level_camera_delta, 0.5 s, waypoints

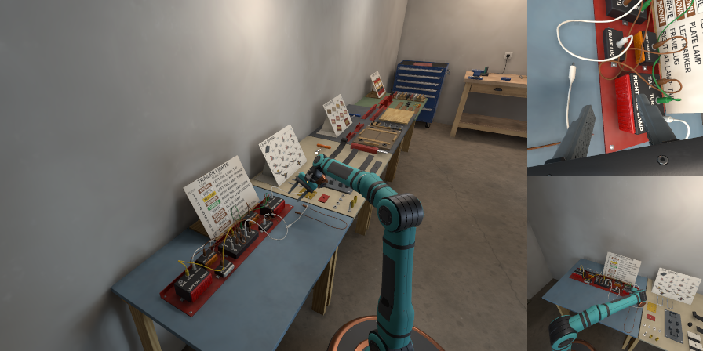R 149 888 1345, -63 76 -13, -75 -57 34, 51. Base. Camera 1859, -1 49 87, 100 1 0

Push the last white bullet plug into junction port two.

R528548463432540479505 B500500500
